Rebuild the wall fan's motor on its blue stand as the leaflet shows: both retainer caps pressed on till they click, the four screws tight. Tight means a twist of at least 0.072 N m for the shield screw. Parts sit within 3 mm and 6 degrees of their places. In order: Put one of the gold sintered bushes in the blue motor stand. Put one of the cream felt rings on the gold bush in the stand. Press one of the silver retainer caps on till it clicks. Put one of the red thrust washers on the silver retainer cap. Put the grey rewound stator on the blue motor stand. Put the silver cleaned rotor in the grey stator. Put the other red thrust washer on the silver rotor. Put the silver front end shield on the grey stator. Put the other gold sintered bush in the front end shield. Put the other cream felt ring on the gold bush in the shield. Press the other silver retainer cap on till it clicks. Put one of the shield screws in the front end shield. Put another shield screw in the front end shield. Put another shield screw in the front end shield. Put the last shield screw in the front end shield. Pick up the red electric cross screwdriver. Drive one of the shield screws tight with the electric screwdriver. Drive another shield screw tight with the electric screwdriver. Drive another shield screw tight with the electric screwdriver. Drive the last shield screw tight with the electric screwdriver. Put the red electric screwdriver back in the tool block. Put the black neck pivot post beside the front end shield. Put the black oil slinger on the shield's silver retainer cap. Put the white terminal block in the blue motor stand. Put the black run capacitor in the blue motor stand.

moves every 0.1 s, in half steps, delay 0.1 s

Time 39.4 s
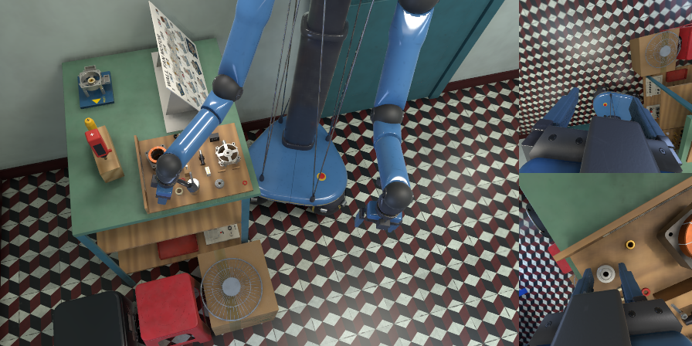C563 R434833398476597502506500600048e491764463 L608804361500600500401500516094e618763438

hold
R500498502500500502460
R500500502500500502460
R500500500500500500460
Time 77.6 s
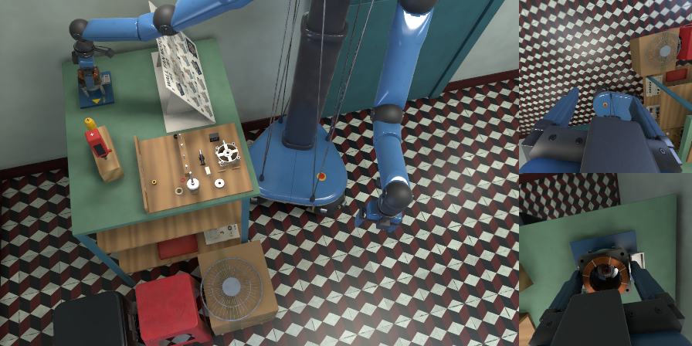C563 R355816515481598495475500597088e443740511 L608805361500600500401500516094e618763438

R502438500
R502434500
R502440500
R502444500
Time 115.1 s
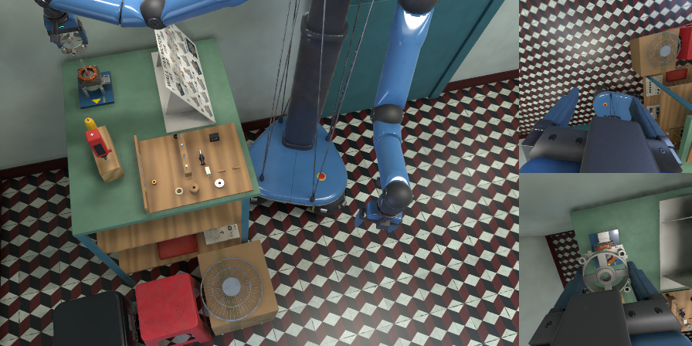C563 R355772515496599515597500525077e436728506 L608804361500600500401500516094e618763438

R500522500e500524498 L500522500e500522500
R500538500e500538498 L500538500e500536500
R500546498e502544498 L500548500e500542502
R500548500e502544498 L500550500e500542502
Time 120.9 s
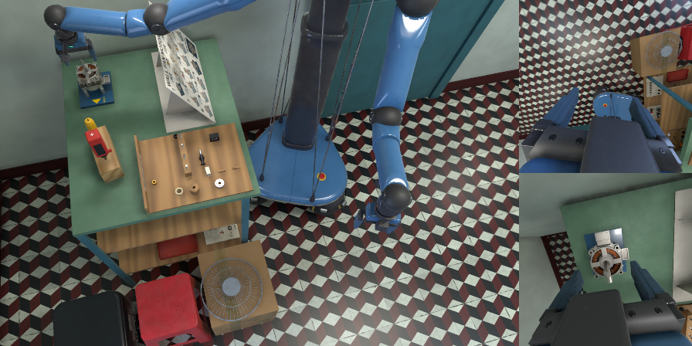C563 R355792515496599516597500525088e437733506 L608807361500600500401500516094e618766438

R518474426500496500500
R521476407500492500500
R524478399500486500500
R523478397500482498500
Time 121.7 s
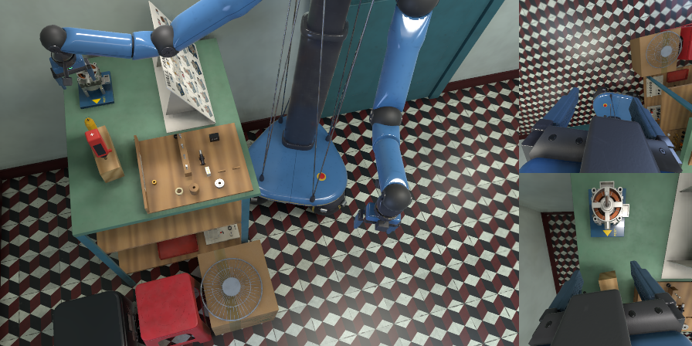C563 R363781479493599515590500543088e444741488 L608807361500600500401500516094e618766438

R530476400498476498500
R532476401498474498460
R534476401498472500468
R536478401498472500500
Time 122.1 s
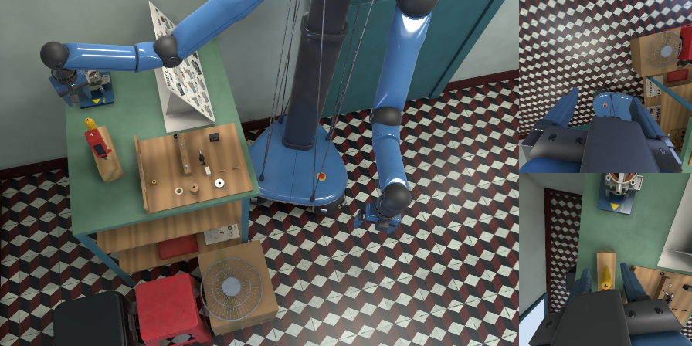C563 R371775453491599512579500562048e448740475 L608807361500600500401500516094e618766438

R540482402500472498500
R545486405500472498500
R551494406500472498500
R558506411498472498500
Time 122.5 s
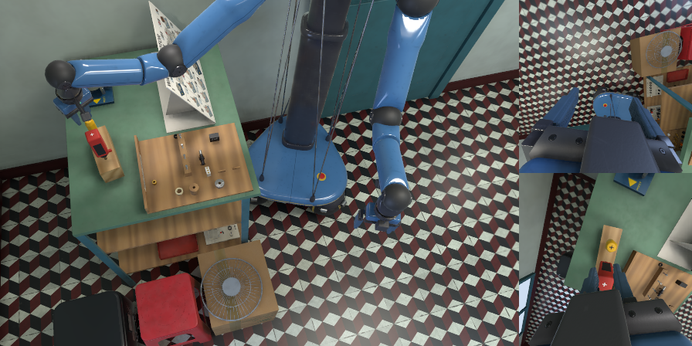C563 R380772432489599509564500577029e452739464 L608807361500600500401500516094e618766438

R563516418498472498500
R569534430500472498500
R572550443500472498500
R570566460498474498500
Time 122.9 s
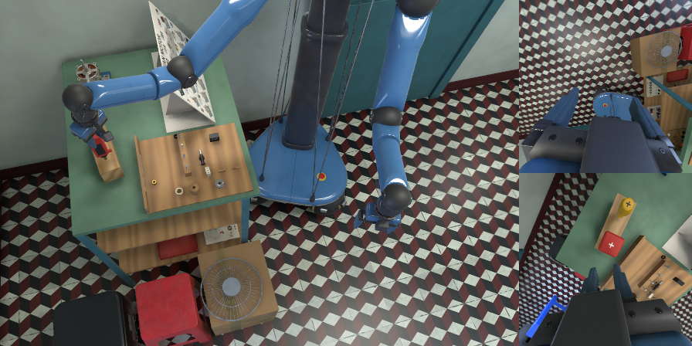C563 R395778415489599506545500589029e462745459 L608807361500600500401500516094e618766438

R566576473498474498500
R562584486500474498500
R558588494500476498500
R555590501500478498500
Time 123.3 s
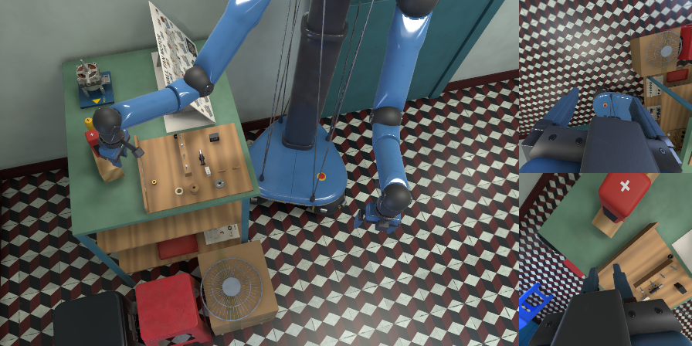C563 R409795409489599503527500596029e473757462 L608807361500600500401500516094e618766438

R552592506500480500500
R548594506500482500500
R544590509500482498500
R532568509498486498500
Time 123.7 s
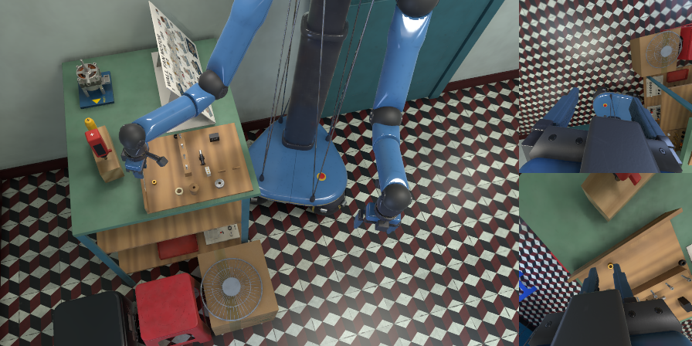C563 R419813410489599502513499599029e480764466 L608807361500600500401500516094e618766438

R521544505498492500500
R511522502
hold
hold
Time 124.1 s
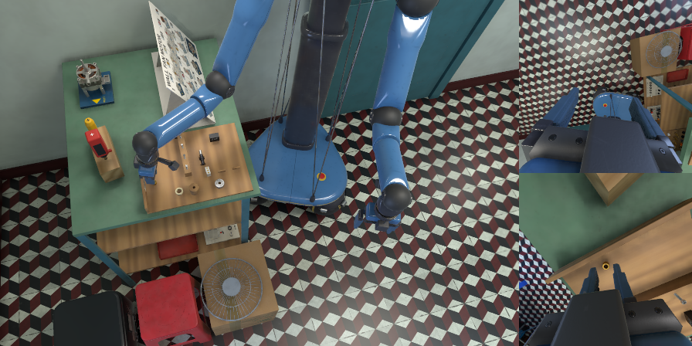C563 R424824411489599501506500600029e485768470 L608807361500600500401500516094e618766438

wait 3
R498498502
hold
R500498500
hold
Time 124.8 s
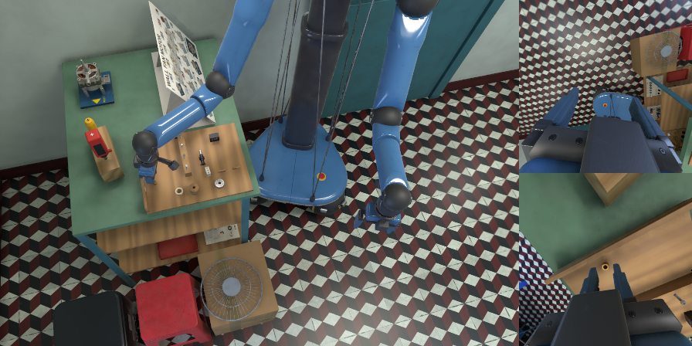C563 R424824411489599501506500600029e485768470 L608807361500600500401500516094e618766438

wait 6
R500526500
R500548500
R500542500
R500524500
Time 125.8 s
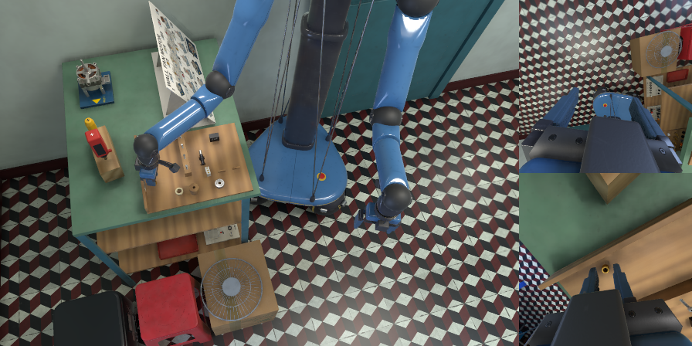C563 R424831411489599501506500600029e484767469 L608807361500600500401500516094e618766438

R500512500
hold
hold
R502498502500500498471
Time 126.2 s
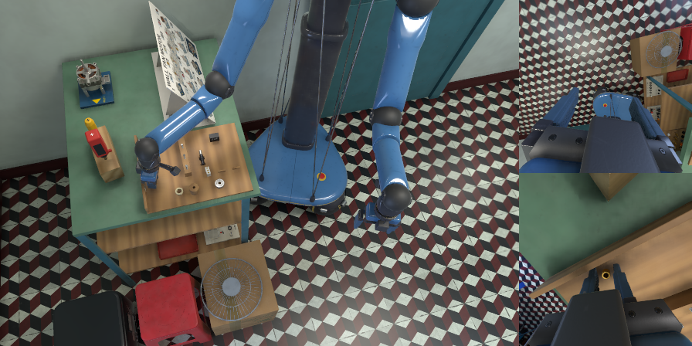C563 R424833411489599501506500600029e484767469 L608807361500600500401500516094e618766438

hold
hold
hold
hold
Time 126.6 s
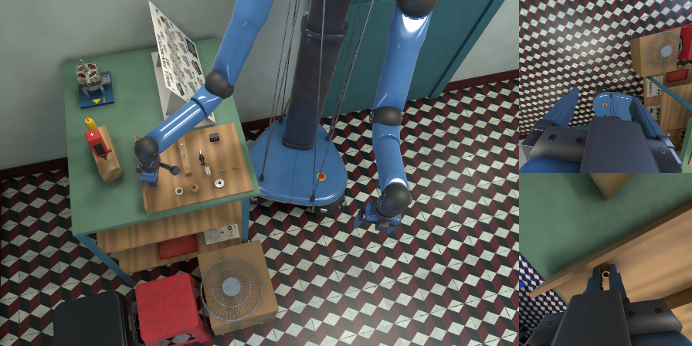C563 R424833411490600501506500600015e484767469 L608807361500600500401500516094e618766438

hold
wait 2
R500486500
R500470500
R500456500
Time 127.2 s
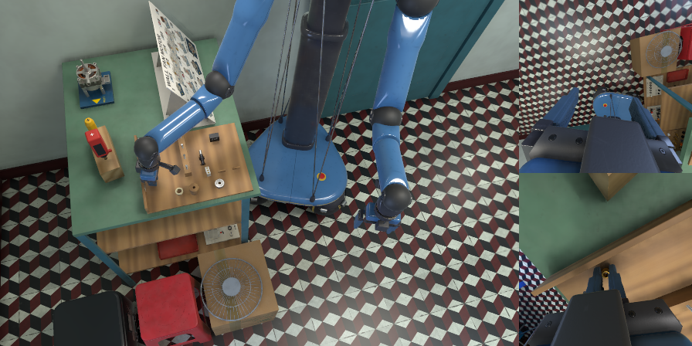C563 R424830411490599501506500600015e484767469 L608807361500600500401500516094e618766438

R496446501
R480434501
R462422500
R451414498
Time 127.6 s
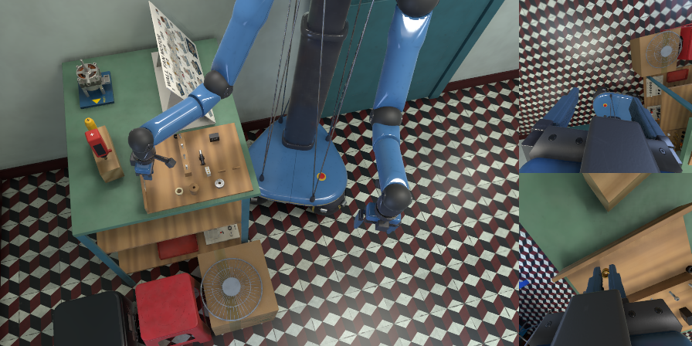C563 R421818411490599500506500600015e483767469 L608807361500600500401500516094e618766438

R446408495
R446406495
R447408497
R446410503
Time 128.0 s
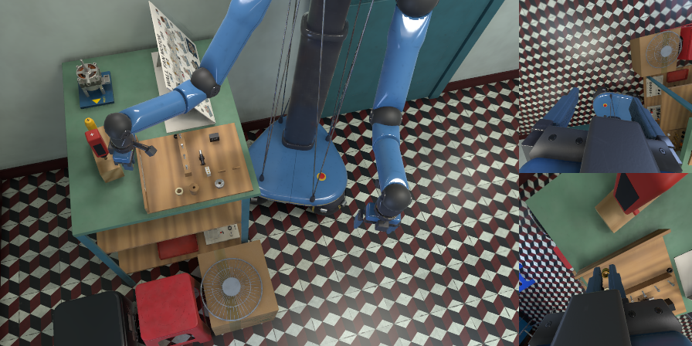C563 R408795410490600501507500600015e471756462 L608807361500600500401500516094e618766438

R443412510
R437418521
R433426534
R431440550
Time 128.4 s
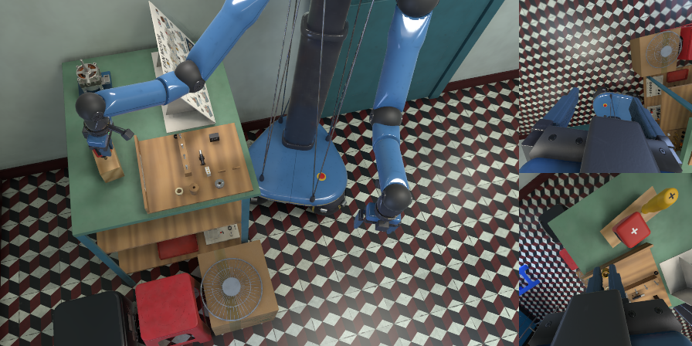C563 R396779413490600501506500600015e463747460 L608807361500600500401500516094e618766438

R434456566
R438472579
R441484587
R448498592
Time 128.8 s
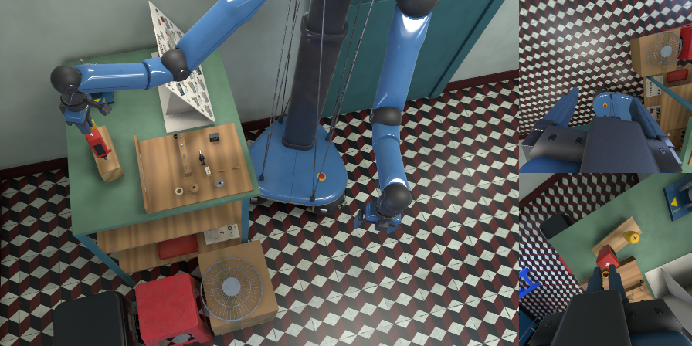C563 R382771429490600501506500600015e453740465 L608807361500600500401500516094e618766438

R453506595
R457514596
R462518598
R466520599
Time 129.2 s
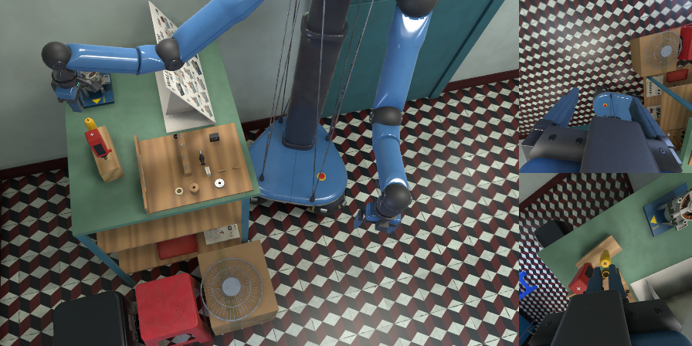C563 R371772450490600500506500600015e448741476 L608807361500600500401500516094e618766438

R468522599
R470522600
R472522600
R474522600
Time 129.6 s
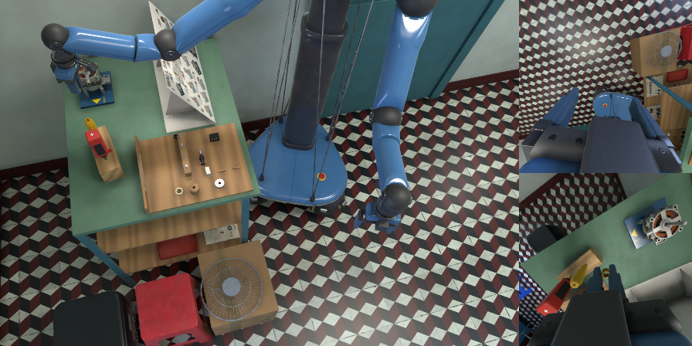C563 R364777472490600501506500600015e445742487 L608807361500600500401500516094e618766438

R476520601
R476518601
R477518603
R476516601
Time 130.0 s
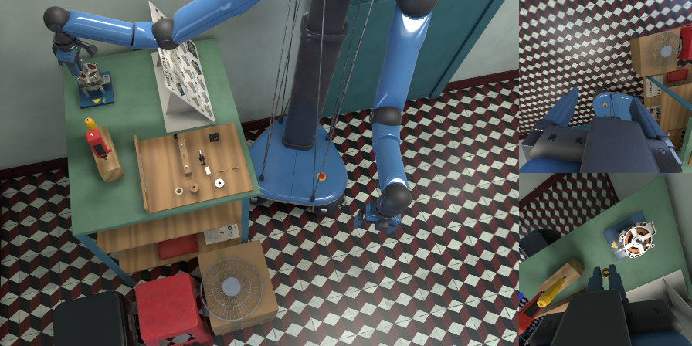C563 R359782494490600500506500600015e443742498 L608807361500600500401500516094e618766438

R478516597
R482512576
R488510551
R494504525
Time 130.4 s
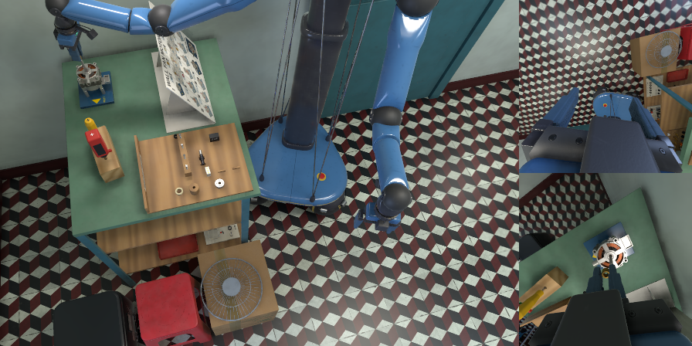C563 R354786514490600500506500600015e439737509 L608807361500600500401500516094e618766438

hold
hold
R500500498
hold
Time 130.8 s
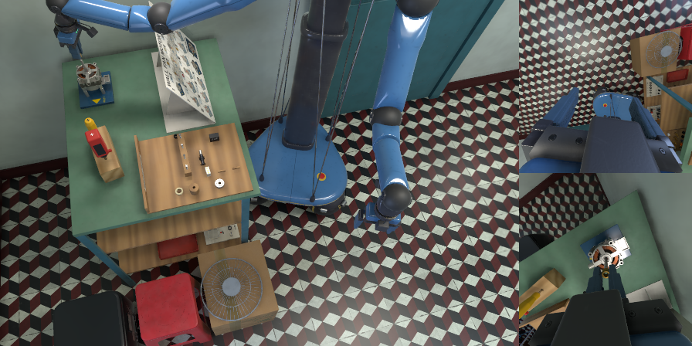C563 R354786515490599501506500600015e439736510 L608807361500600500401500516094e618766438

hold
hold
hold
hold
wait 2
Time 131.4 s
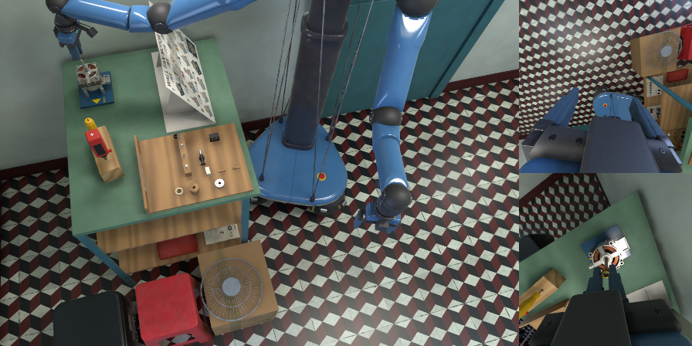C563 R354786515490600501506500600015e439736510 L608807361500600500401500516094e618766438

R502510500500498500500
R502522502
R502522502
R500518500
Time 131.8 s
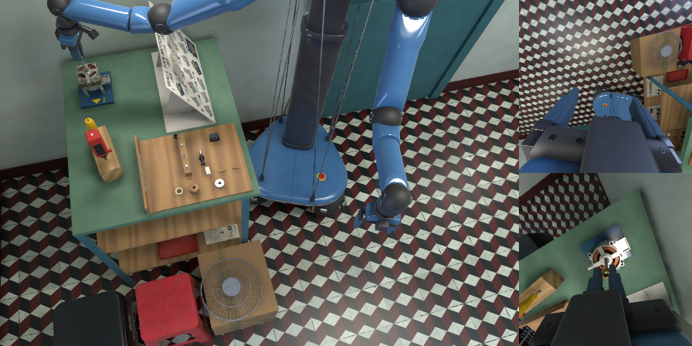C563 R354790515490600501506500600015e440737510 L608807361500600500401500516094e618766438

R500532500
R500548500
R500556500
R500554500
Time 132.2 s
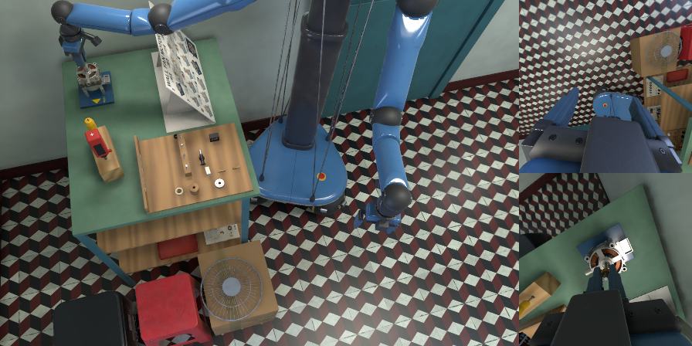C563 R354798515490600501506500600015e440737510 L608807361500600500401500516094e618766438

R500540500
R500522500
hold
R502502500
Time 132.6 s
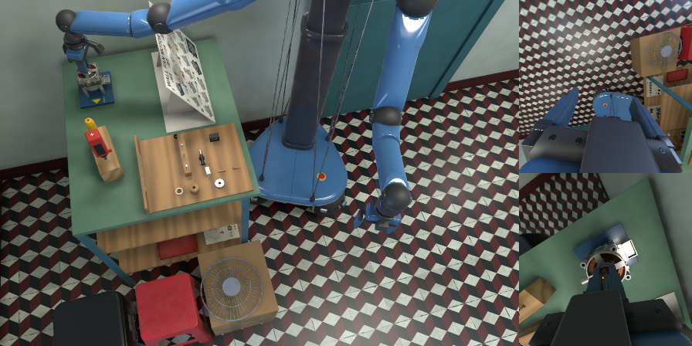C563 R354805515490599501506500600015e439736510 L608807361500600500401500516094e618766438

hold
hold
R500502500500500500521
hold
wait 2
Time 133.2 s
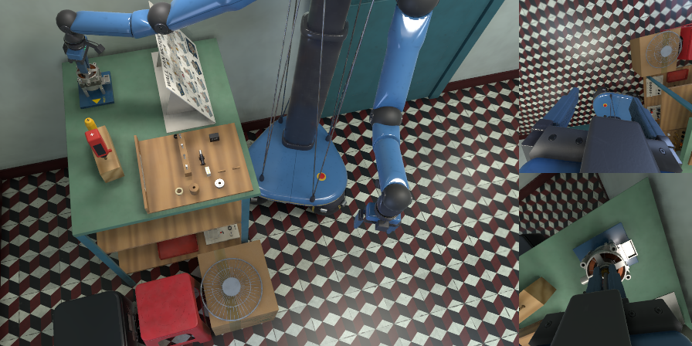C563 R354805515490599501506500600018e439736510 L608807361500600500401500516094e618766438

hold
R500498502
R500480502
R500454500
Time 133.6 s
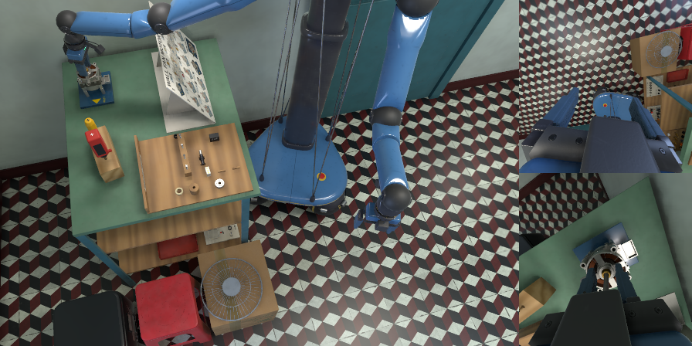C563 R354805515490599501506500600036e440737510 L608807361500600500401500516094e618766438

R500434500
R500428500
R505430505501500504500
R515432516500500512500
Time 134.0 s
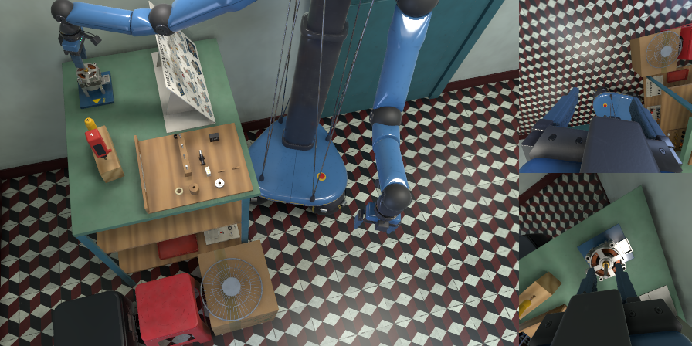C563 R354791515489599501506500600036e441739510 L608807361500600500401500516094e618766438

R526432524501500518500
R540424520502500524500
R552420510502500524500
R564430485502500522500
